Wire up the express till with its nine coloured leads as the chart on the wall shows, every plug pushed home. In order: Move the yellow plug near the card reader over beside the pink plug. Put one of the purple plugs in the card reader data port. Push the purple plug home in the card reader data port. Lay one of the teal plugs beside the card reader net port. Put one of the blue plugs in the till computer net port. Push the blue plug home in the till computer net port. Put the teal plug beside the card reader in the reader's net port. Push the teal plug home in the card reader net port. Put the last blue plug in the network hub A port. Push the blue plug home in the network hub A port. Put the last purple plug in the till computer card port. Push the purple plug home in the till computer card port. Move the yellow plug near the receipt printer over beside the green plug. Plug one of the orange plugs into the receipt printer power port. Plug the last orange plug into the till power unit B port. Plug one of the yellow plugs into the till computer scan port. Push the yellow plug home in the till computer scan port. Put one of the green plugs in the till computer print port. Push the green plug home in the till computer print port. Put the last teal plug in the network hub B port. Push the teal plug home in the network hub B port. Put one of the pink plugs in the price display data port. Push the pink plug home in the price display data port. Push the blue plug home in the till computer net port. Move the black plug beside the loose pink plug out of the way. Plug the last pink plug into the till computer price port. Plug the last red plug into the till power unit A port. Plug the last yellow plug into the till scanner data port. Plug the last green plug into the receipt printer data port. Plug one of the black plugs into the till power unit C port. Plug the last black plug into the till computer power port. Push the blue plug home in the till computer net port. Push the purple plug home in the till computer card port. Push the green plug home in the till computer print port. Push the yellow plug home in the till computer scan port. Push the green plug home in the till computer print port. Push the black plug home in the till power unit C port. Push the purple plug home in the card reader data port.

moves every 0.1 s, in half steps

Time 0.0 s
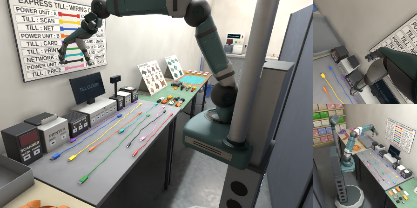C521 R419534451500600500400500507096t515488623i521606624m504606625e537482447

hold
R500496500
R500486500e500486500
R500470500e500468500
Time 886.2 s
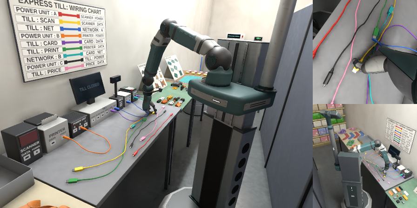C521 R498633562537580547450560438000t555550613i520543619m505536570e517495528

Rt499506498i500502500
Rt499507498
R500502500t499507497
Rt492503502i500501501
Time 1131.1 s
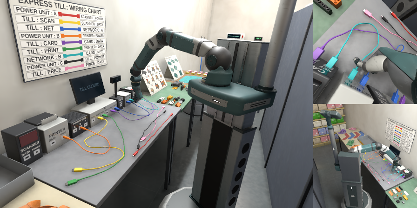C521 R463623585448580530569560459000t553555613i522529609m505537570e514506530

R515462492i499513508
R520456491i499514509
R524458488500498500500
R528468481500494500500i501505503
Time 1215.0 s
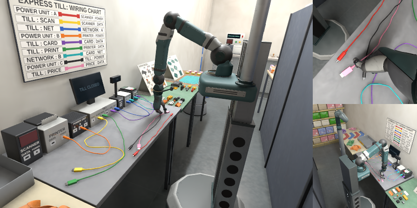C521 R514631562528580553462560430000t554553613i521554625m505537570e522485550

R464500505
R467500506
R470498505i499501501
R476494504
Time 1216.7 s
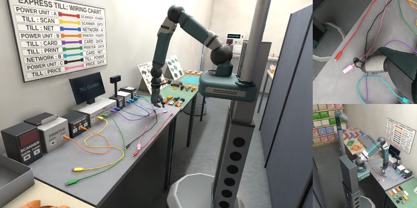C521 R512620563534580550456560434000t554553613i521554625m505537570e527476548

R525496500500512500500
hold
hold
R500500498
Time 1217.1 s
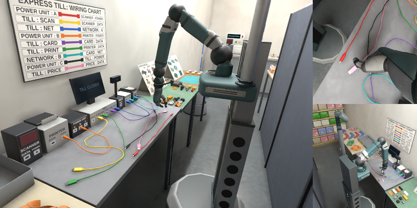C521 R516620563537580548452560436000t554553613i521554625m505537570e528475549

hold
hold
Ri499492495
hold
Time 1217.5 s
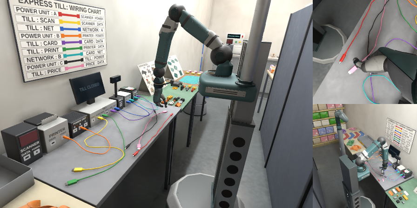C521 R516619562537580548452560436000t554553613i521550623m505537570e528475548

Ri499493495
hold
hold
hold
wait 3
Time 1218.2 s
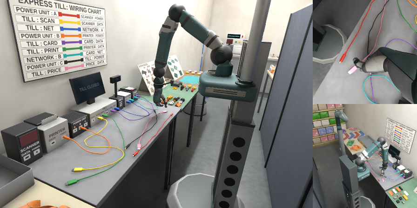C521 R516619562537580548452560436000t554553613i520545619m505537570e528475548

R505516513500512500500
R511534526500524502500
R513542534500528502500
R510540532500524500500
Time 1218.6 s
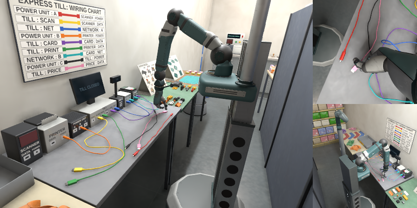C521 R518625567542580543443560444000t554553613i520545619m505537570e527480554

R509536520500516500500
R504532509500508500500
R502524501
R502516500
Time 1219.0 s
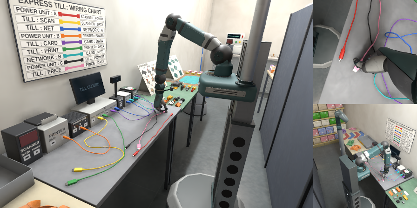C521 R519633569546580539439560448000t554553613i520545619m505537570e525486558

R503508497
hold
Ri500500501
R500502500t499502497
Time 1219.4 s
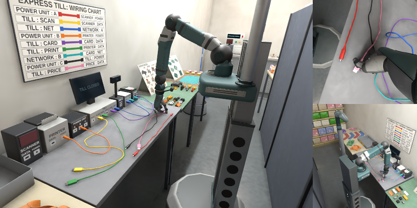C521 R519633569546580539439560448000t554552613i520545620m505537570e524487558

Rt500499498i501500501
Rt500496501
Rt500496501i500500499
R500502500t500498501i500502500
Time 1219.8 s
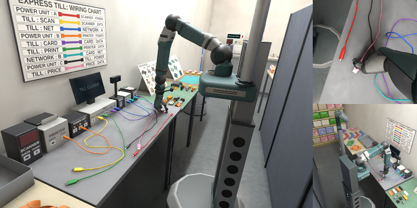C521 R519633569546580539439560448000t554550612i521544619m505537570e524487558

Rt500501500i500503501
Rt500505498i500504501
Rt499505498i500505502
hold
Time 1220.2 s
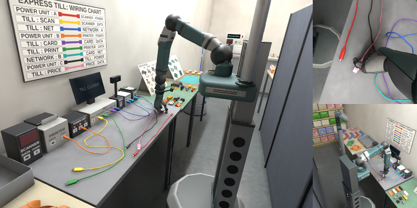C521 R519633569546580539439560448000t554552611i520545619m505537570e524487558

Rt499504498
Rt492504501i500503502
Ri500501501
R500502500500502502500i500500501
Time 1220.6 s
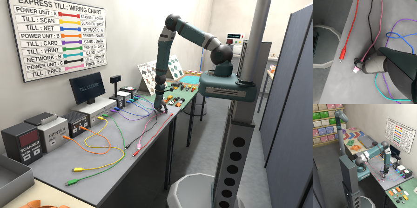C521 R519633569546580539439560448000t551554612i520546620m505537570e524487558

Rt494502501
Rt496501501i501498500
Rt497499501
Rt497498502i500498499
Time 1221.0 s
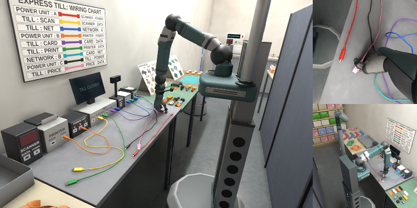C521 R519633569546580539439560449000t551552612i521544620m505537570e524487558

Rt497497502i500500499
Ri500503500
hold
R500502502t496500501i500504501
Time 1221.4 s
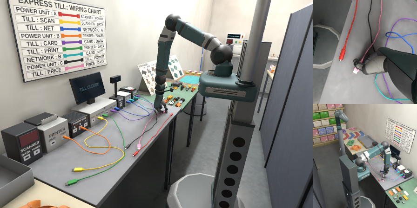C521 R519633569546580539439560449000t551551613i521545619m505537570e524487558

Rt496502501i500504502
Rt496503500
R500498502
R500488502
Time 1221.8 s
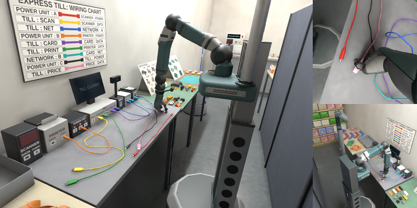C521 R519633569546580539439560449000t550552612i520546620m505537570e525487558

R502480500500498500500
R503476495500496500500
R510480489500492498500
R518488481499484496500
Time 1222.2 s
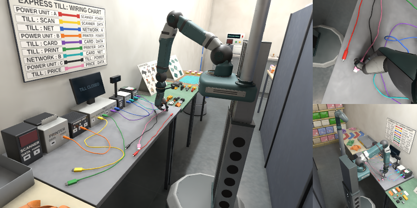C521 R521628568544580541442560446000t550553612i521549621m505537570e526483557

R526496473497478497500
R531500467497476497500
R531502467497476497500
R530502470497476497500
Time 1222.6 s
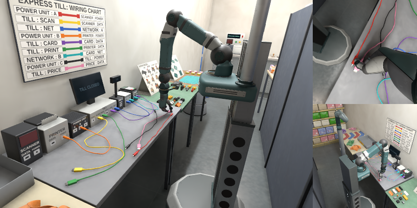C521 R527628561539579547454561435000t550553612i521549621m505537570e525482554

R523504478497480497500
R514510488
R505512497
R502508500500500500500
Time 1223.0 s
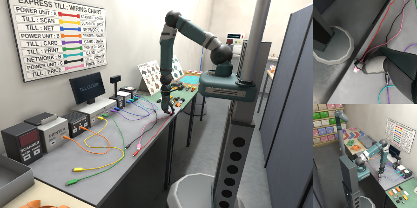C521 R529630559536579549459561432000t550553612i521549621m505537570e524483553

hold
hold
hold
hold
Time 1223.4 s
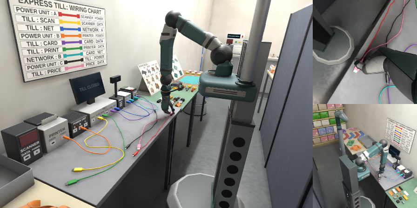C521 R530630559536579549459561432000t550553612i521548621m505537570e524483553

hold
R500504500t496501501i500497499
R500506500
R500508500i500499500
R499508502t497502500i500502501
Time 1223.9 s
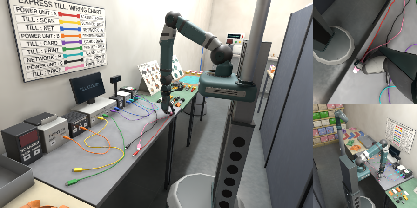C521 R530631558537579549459561432000t550552613i520544619m505537570e523484553

R499510502t497502500
R500510502i501505502
hold
hold
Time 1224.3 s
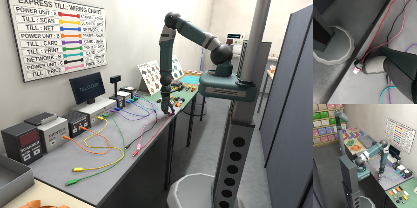C521 R529632559537579549459561432000t552552612i520545619m505537570e523485553

hold
hold
R502500500
R504496499
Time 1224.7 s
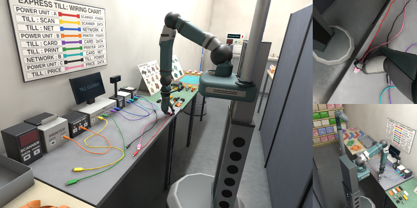C521 R530632559537579549459561432000t551552612i521547620m505537570e523485553

R504498499
R501502498
R501506498
R502508500
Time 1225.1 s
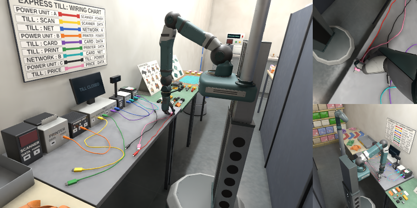C521 R530632558536579549459561432000t551552612i521548620m505537570e523485553

hold
hold
hold
R500496500
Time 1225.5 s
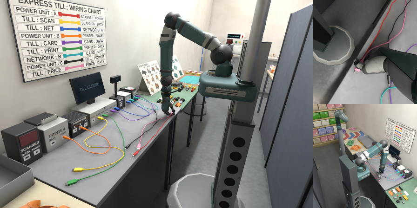C521 R530632558536579549459561432000t551552612i521548620m505537570e523485553

R500490500
R500488500
R500486500i500499499
R500484500i500498499
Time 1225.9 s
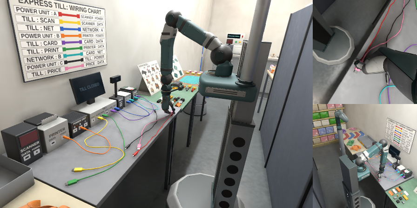C521 R530630559536579549459561432000t551552612i521549621m505537570e524483553

R500486500
R500492500
hold
hold
Rt495502501
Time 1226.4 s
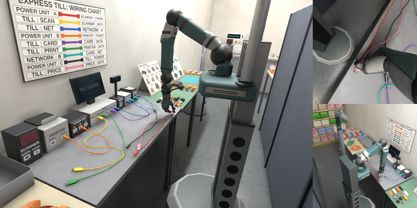C521 R530628558536579549459561432000t551552612i521549621m505537570e525481552

hold
hold
Rt496502500
hold
hold
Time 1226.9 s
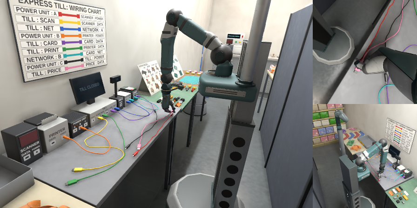C521 R530628558536579549459561432000t551552612i521549621m505537570e525481552

hold
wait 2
R483488504500492502500
R465476509501486504500
R451470510501480506500
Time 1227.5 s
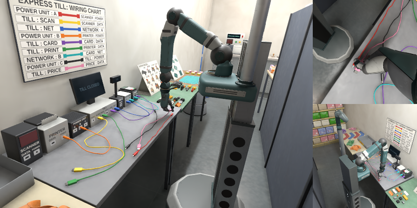C521 R526625560533580551462560430000t551552612i521549621m505537570e526479551

R443468512501476506500
R439468511501470504500
R436470508500464502500
R434472506500460502500
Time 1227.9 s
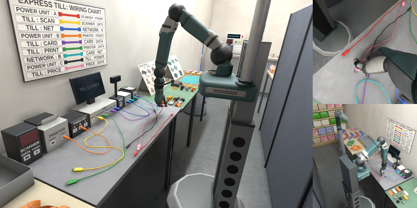C521 R513619562518580557476560424000t551552612i521549621m505537570e528474546

R435474504500456502500
R435478502500454500500
R435484498500452500500
R438490493500452500500
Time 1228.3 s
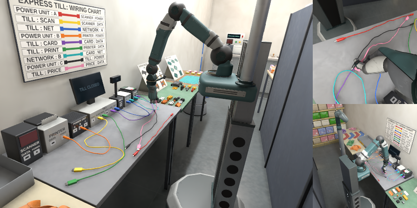C521 R498614563498580560503560420000t551552612i521549621m505537570e527473542

R441496488500452500500
R443500485500452500500
R442502484500452502500
R440502484500452502500
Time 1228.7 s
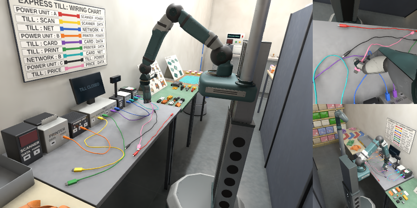C521 R484614560476580555531560427000t551552612i521549621m505537570e524476539

R441504486500454500500
R436508491500454500500
R433512494500456500500
R431514497500458502500
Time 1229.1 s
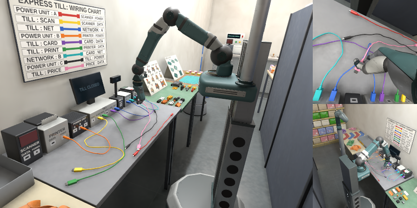C521 R470615557459580544554560441000t551552612i521549621m505537570e519482537

R432514500500464502500
R436514508500474500500
R439516513500484500500
R450524515500490502500
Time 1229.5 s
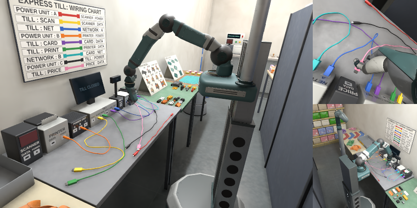C521 R457618558451580535565560453000t551552612i521549621m505537570e514491537

R460530514500494502500
R472530511
R481528507
R491518504
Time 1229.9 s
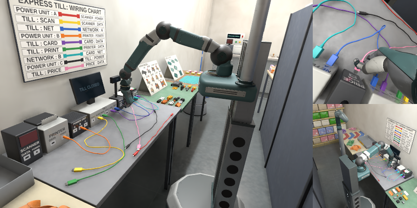C521 R449625560450580534566560456000t551552612i521549621m505537570e511500539

hold
hold
hold
hold
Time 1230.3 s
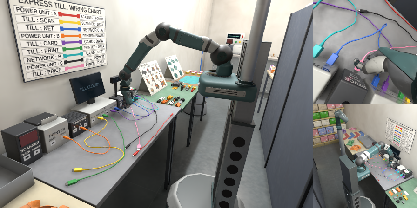C521 R448626561450579534566561456000t551552612i521549621m505537570e511500539

R500500500500498498500
hold
hold
Ri499495498
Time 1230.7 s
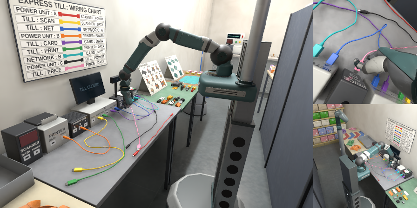C521 R448626560450580533567560456000t551552612i521549621m505537570e511501539

Ri499492497
Ri499490496
Ri499489495
hold
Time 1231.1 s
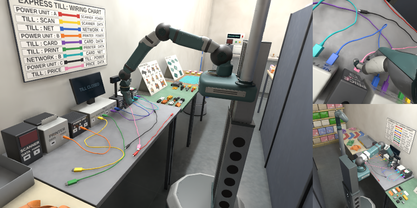C521 R448626560450580533567560456000t552550613i520541618m505537570e511501539

Ri499494496
hold
hold
hold
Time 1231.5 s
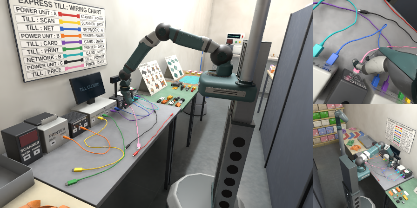C521 R448626560450580533567560456000t553548613i520538616m505537570e511501539

hold
hold
hold
R500504498499498496500
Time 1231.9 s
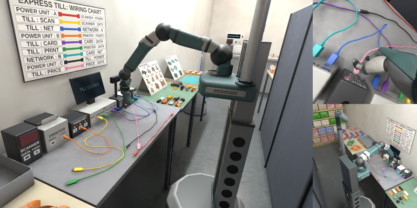C521 R448626560450580533567560456000t553548613i520538616m505537570e511501539

R497508497498494492500
R493506498498496492500
R492504502
hold
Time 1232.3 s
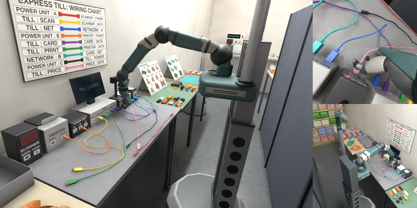C521 R447627560453583531570556457000t553548613i520538616m505537570e510504539

R499500502
R498498500
hold
R498500500
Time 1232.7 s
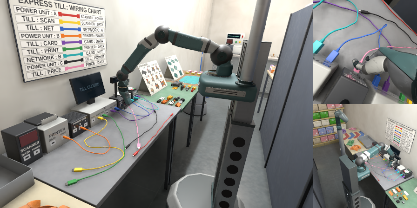C521 R447627560453583531570556457000t553548613i520537615m505537570e510504539

hold
R497500503
hold
hold
